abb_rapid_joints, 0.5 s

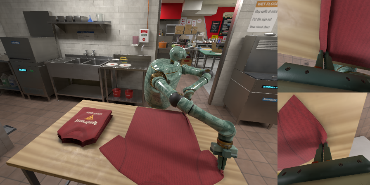R joints 101 41 -110 47 -118 79 -129, 670 -492 827, 17 -30 -94, 89 46 2, 4. L joints 108 -10 -110 103 113 -82 72, 333 -101 815, 1 0 -100, -89 -45 -1, 6. Torso joints 232. Base. Camera 579 -1108 1467, -55 72 -43, 79 61 2
T_ROB_R: MoveAbsJ [101.3,40.7,-109.6,46.9,-118.5,79.0,-128.5], vmax, fine, tool0;
T_ROB_R: g_MoveTo 4.2;
T_ROB_L: MoveAbsJ [107.7,-10.0,-109.5,102.5,113.3,-82.0,72.1], vmax, fine, tool0;
T_ROB_L: g_MoveTo 5.6;
Set_torso [232.3];
Set_base [0.0,0.0,0.0];

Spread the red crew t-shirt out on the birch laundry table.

T_ROB_R: MoveAbsJ [111.1,51.9,-110.2,63.4,-121.3,83.1,-125.9], vmax, fine, tool0;
T_ROB_R: g_MoveTo 6.4;
T_ROB_L: MoveAbsJ [110.7,-12.8,-110.0,103.5,113.6,-83.4,76.3], vmax, fine, tool0;
T_ROB_L: g_MoveTo 6.9;
